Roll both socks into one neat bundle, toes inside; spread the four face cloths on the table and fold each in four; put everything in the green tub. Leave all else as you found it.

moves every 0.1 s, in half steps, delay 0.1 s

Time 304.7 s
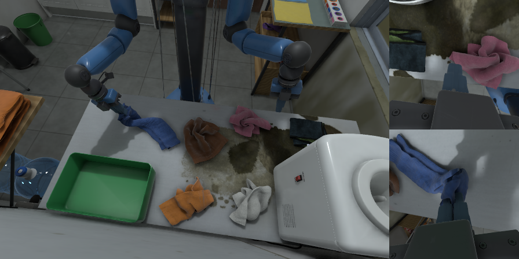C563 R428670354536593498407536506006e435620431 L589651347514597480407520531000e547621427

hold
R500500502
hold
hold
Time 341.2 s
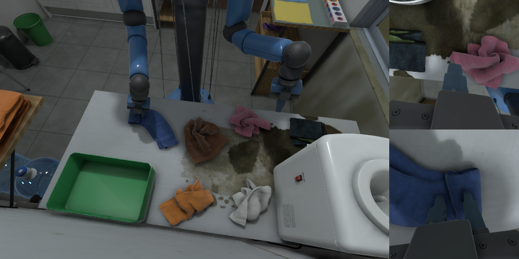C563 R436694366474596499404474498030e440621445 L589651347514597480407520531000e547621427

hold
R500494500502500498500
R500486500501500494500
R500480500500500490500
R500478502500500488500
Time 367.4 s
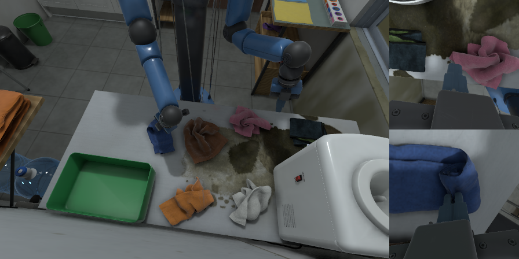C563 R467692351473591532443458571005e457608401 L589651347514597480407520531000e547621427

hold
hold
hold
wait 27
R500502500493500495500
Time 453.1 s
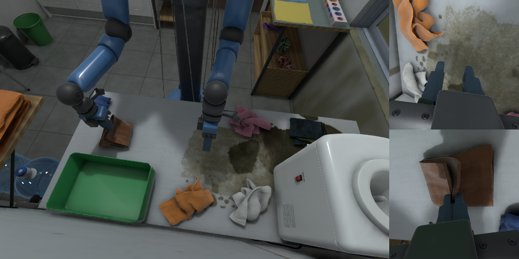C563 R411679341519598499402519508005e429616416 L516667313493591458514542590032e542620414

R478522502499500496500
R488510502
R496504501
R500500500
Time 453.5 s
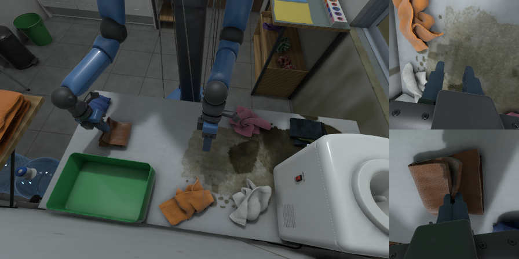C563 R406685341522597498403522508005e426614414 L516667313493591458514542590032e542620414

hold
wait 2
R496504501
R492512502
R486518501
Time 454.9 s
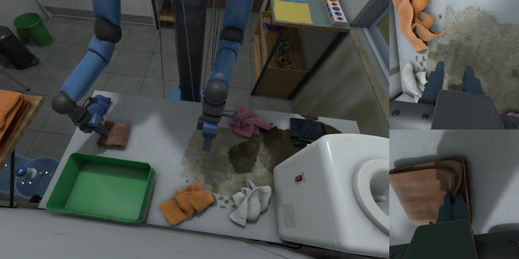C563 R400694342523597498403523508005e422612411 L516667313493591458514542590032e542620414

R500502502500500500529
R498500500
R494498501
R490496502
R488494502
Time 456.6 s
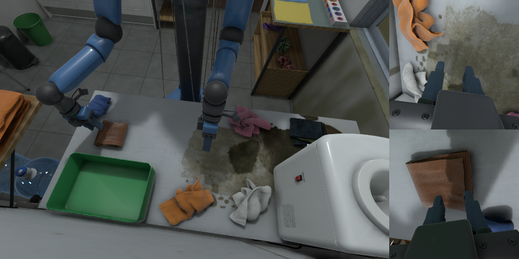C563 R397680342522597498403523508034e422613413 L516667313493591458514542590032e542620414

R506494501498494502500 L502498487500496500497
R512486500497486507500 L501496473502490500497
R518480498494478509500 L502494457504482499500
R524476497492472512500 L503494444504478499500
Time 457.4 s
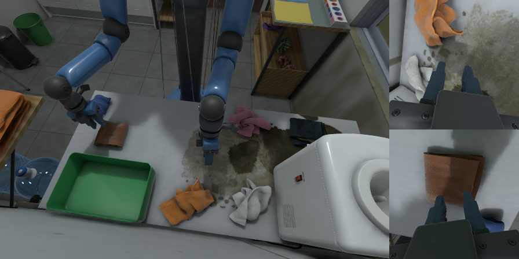C563 R404672341511599495403510478030e429616418 L517665296503592462493538592029e537613393

R526470495493470514500 L502492440504476501500
R528472497492470512500 L503494442504476501500
R530472496492470512500 L503494453502480500500
R534474495492470512500 L502494467502486500500
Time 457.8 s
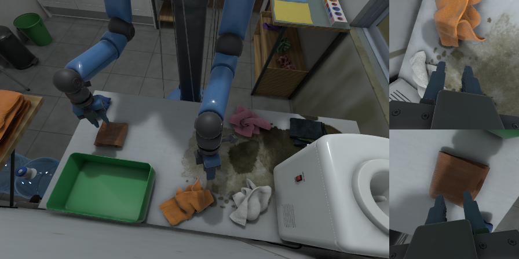C563 R409667340503600491409499458030e432617421 L517664284508594466478535591029e534607381

R536478495492470510500 L499496486
R538480495494468509500
R540482496495466507500 L500500502
R540484496495466505500
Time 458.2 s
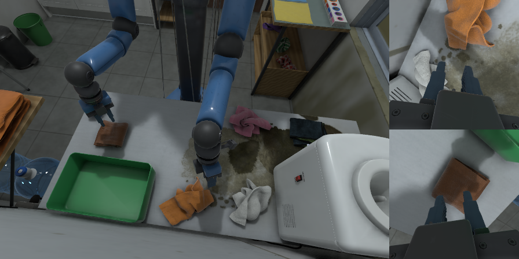C563 R417662339498599486422489438030e435619424 L517664280510594467472534590029e532603376

R542488496497468505500
R544488495497468505500
R546488495497466505500
R548488495497466505500
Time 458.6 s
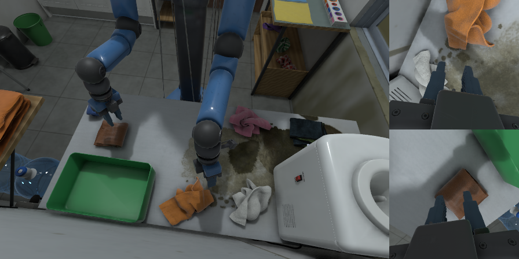C563 R426659338498598482441484421030e438619425 L517664280510594467472534590029e532603376

R548488495497468505500
R548488495497468505500
R548488495495466505500
R546488495495466503500
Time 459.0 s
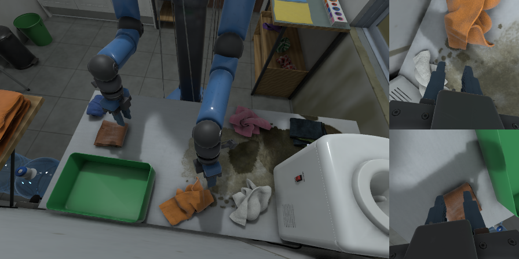C563 R437656336498598480463480409030e440619426 L517664280510594467472535590029e532603376

R546488497496468503500
R548488495497468505500
R548488495497466505500
R546488495497468505500
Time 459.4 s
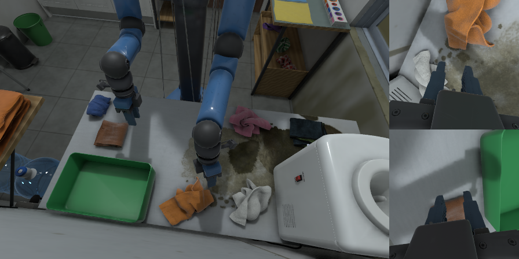C563 R449653335501597476491476403030e442619425 L517664280510594467472535590029e532603376

R538490497497474505500
R526494499496482503500
R514496499498490500500
hold
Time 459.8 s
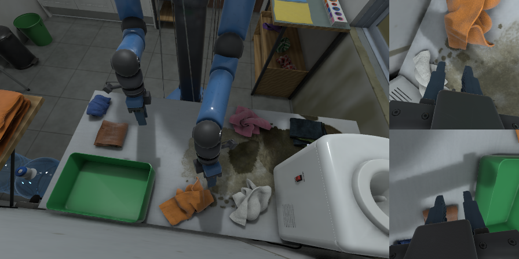C563 R456652334502597474508474404030e443619425 L517664280510594467472534590029e532603376

R500500500
hold
hold
R500508500e500508500 L500506500e500508500
R500522500e500522500 L500520500e500522500
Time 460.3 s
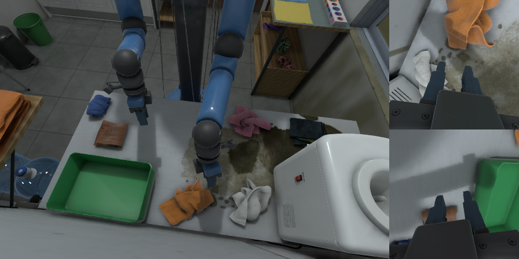C563 R456652334503597474510474404030e443619425 L517664280510594467472535590029e532604376

R500536502e500536500 L500536500e500536500
R500546500e500542502 L500548500e500542500
R500552500e500542502 L500552500e500542498
R500546500e500540502 L500544500e500540500
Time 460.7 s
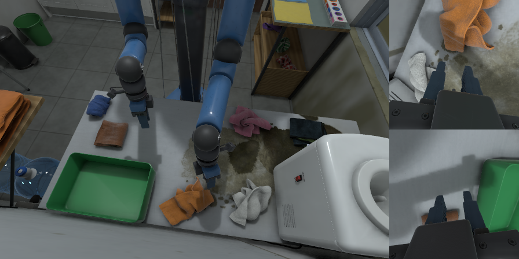C563 R456659334503597474510474404030e443626425 L517671280510594467472534590029e532610376

R500542502e500540500 L500540500e500540500
R500538500e500540500 L500538502e500540500
R500538500e500540500 L500540502e500540500
R500536500e500540500 L500538500e500540500
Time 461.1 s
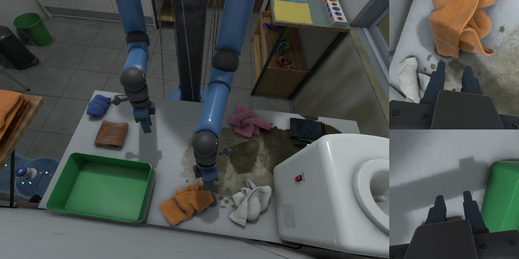C563 R456669334503597474510474404030e443635425 L517681280510594467472534590029e532619376

R500538500e500540500 L500538500e500540500
R500536500e500540498 L500534500e500540500
R500526502e501540496 L500526500e500540500
R500510502 L500512500
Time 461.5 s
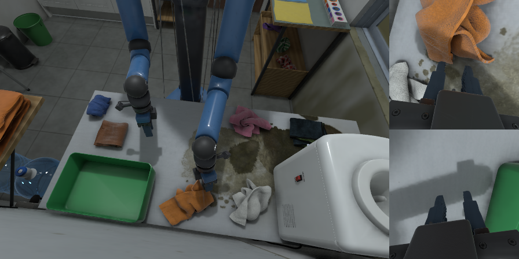C563 R456678334503597474510474404030e443643425 L517690280510594467472535590029e532628376

hold
hold
hold
hold
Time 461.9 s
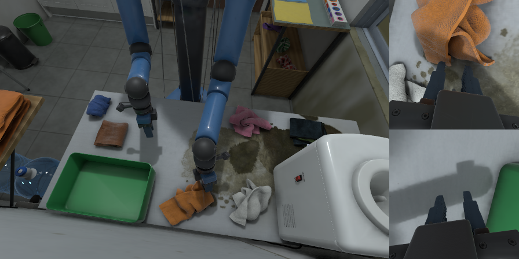C563 R456679334503597474510474404030e443646425 L517691280510594467472534590029e532630376

L501504496500498500500
L504506491500496500500
L506510487500494500500
L507514482500492500500
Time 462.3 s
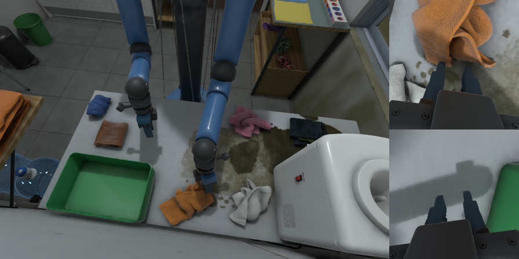C563 R456679334503597474510474404030e443646425 L518692279511594467471534589029e532630375

L507516482500494500500
L506516487500496500500
L503516493
L501512496
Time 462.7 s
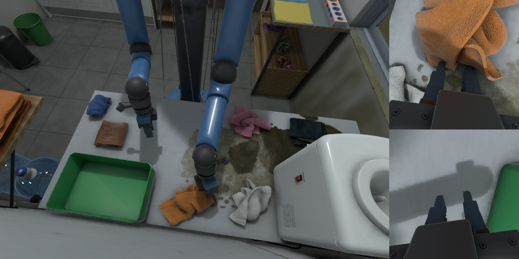C563 R456679334503597474510474404030e443646425 L519695275512594468467534588029e531626370

hold
L500502500
hold
hold
L500502498500500500490
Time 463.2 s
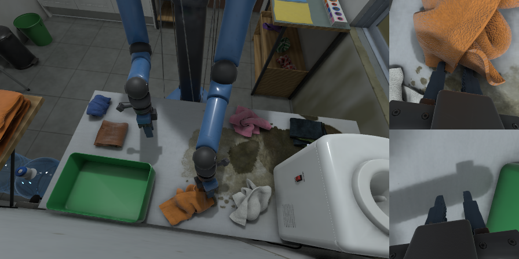C563 R456679334503597474510474404030e443646425 L519697275512594468466534588029e531625369

L502502498500500500490
L501504496500500500490
L503506493
L503506493
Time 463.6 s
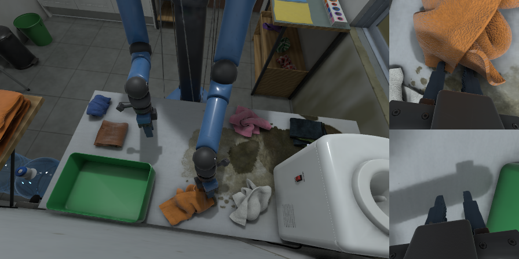C563 R456679335503597474510474404030e443646425 L519697274512594468467534588019e531624368

L503504495500500500490
L501506496500500500490
L501506496498500500490
L501508496
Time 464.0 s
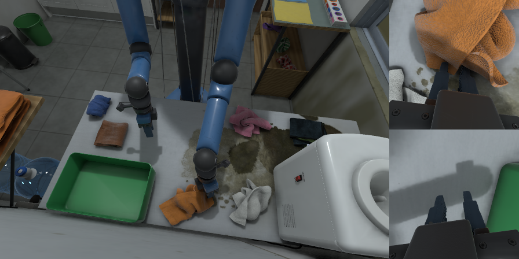C563 R456679335503597474510474404030e443646425 L519697274512594469467534588019e531623367

L501506496500500500494
L502504498500500500495
L500504500500500500495
hold
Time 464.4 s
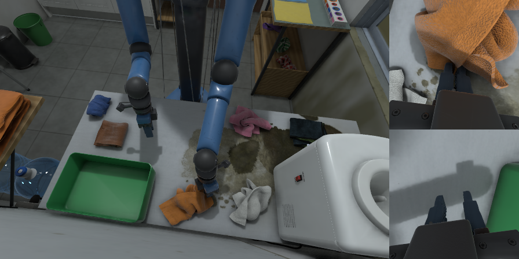C563 R456679334503597474510474404030e443646425 L520698273512594468466534588004e531623367

hold
hold
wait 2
L502496510
L508488521
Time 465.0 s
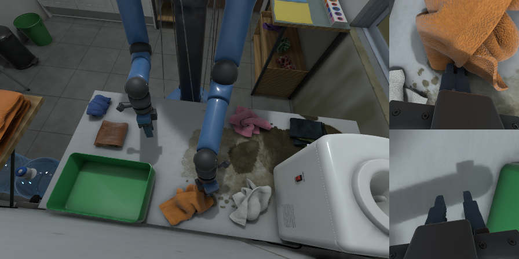C563 R456679334503597474510474404030e443646425 L520698273512594468466535588004e531623367

L515484534
L523482544502496502500
L529488551502494502500
L529494551502494502500
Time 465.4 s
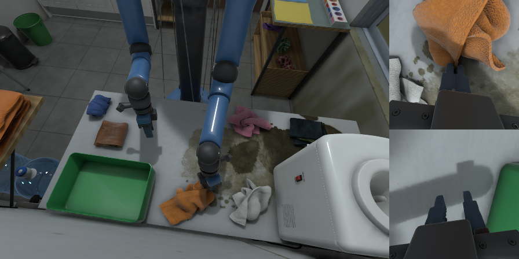C563 R456679334503597474510474404030e443646425 L523695280512594469465533588003e534630375

L529498551504494501500
L530498551504494501500
L529500551504494501500
L529500551504494501500
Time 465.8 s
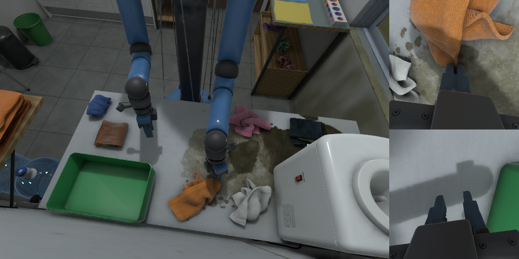C563 R456679334503597474510474404030e443646425 L529694291512595472461531587003e538638386

L529498551504494501500
L529500551505496503500
L529500551505496503500
L529500551506496501500
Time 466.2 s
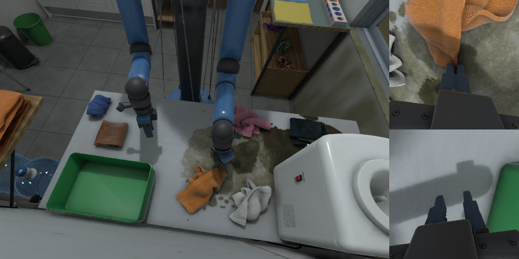C563 R456679334503597474510474404030e443646425 L536694304512596475457527586003e542643398

L527500554506498501500
L527500554505498503500
L529500551505496503500
L526500550504496501500
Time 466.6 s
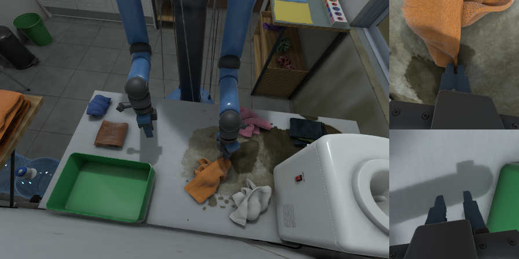C563 R456679334503597474510474404030e443646425 L542694314511597479455524586003e544646406

L520500541504498501500
L516500529
L509500515
hold
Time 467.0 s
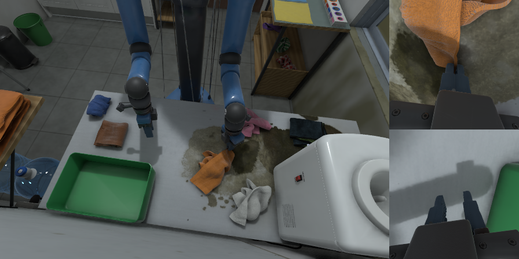C563 R456679334503597474510474404030e443646425 L547694323510598481453521586003e546647413

hold
R510502490500496500500
R526504477498492500500 L500500500
R542506465498486498500
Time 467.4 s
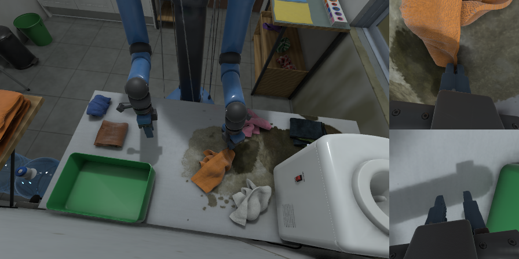C563 R457679333503597474511474404030e443646424 L547694323510598482453521586003e546647413

R551510457498482498500
R556510452498480498500
R556508452498480498500
R556508452496480499500
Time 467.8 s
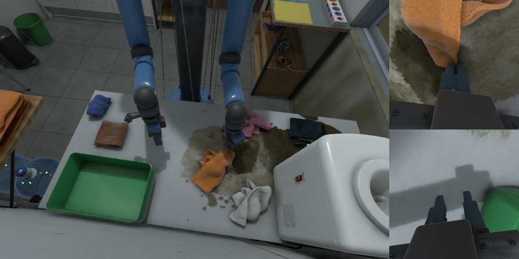C563 R468681324507596473522473406030e447643416 L547694323510598482453521586003e546647413

R556510452496480499500
R556510452496480499500
R556512452496480499500
R554514453498478498500
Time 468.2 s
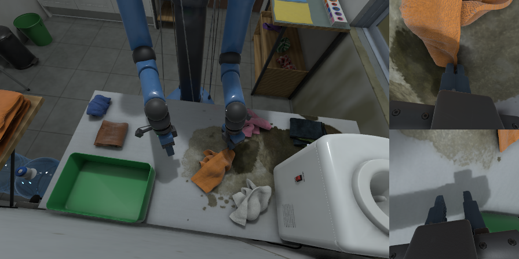C563 R480684314512595472536470412030e451639406 L547694323510598482453521586003e546647413

R551516451500478500500
R549520449500478500500
R547522450500478500500
R544522453498480500500
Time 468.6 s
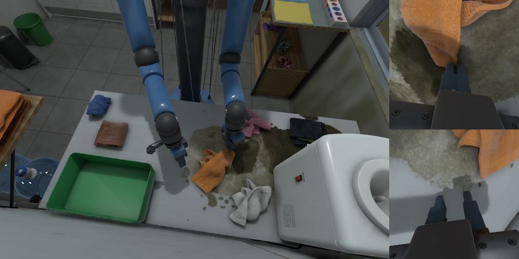C563 R492688303516595475551470419030e457630393 L547694323510598482453521586003e546647413

R542520455498480498500
R535516462500482498500
R527512470500488500500
R517508482500492500500
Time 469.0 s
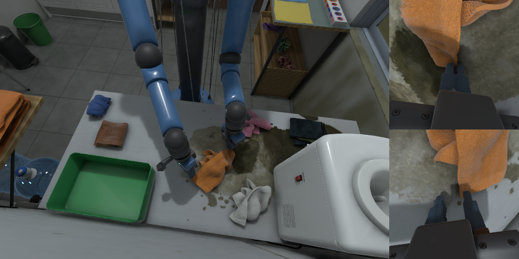C563 R501693292520595477563469428030e465610376 L547694323510598482453521586003e546647413

R507502495
hold
hold
hold
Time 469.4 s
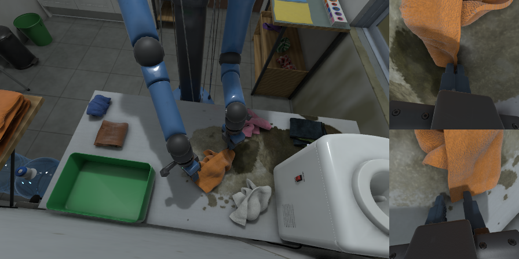C563 R503693290521595478565469430030e466605373 L547694323510598482453521586003e546647413

hold
hold
R498500500 L498500500 B500501500
R494500501 L494500501 B500502500
R491500504 L492500502 B500504500
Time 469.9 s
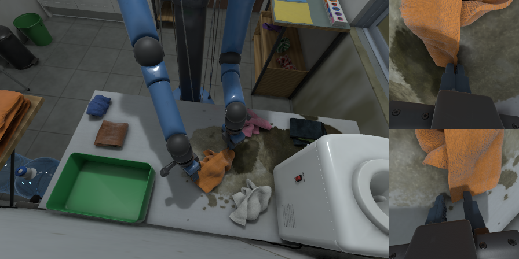C563 R503693290521595478564469430030e466606373 L547694323510598482453521586003e546647413

R488500502 L488500502 B500506500
R486498503 L486500503 B500508500
R484498501 L484500503 B500509500
R480500504 L480500504 B500510500
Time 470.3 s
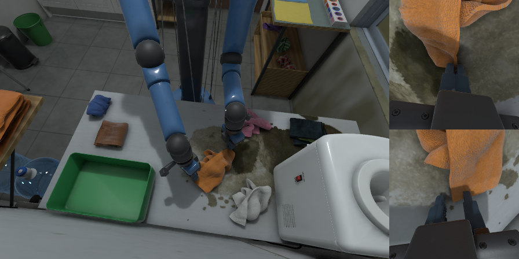C563 R503693291521595478564469430030e466611375 L547694323510598482453521586003e548647413

R478500502 L476498505 B500511500
R474500505 L474498505 B500512500
R473498505 L474500505 B500513500
R473500505 L473500505 B500514500
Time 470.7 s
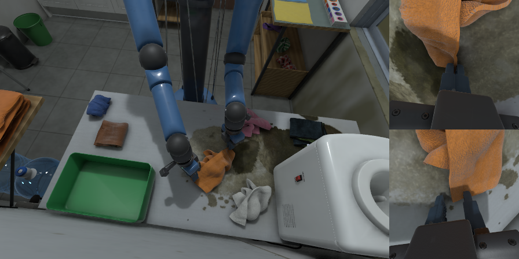C563 R502693291521595478564469430030e468617378 L546694323510598482453521586003e553647413

R472500503 L471500506 B500515500
R470500504 L470500504 B500516500
R468500504 L468500504 B500517500
R467500507 L468498504 B500517500
